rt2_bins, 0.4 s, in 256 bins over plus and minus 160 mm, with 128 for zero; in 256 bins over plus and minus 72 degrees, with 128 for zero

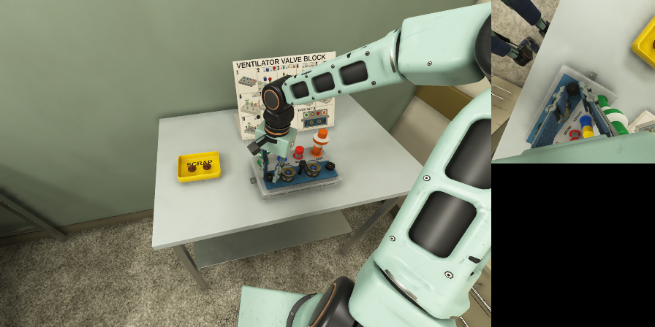R 430 121 77, 0 0 -100, 41 91 0, 28. Base. Camera -3 145 609, 66 8 -75, 13 -99 0

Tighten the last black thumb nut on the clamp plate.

0 128 128 128 128 128 40 221 128 128 128
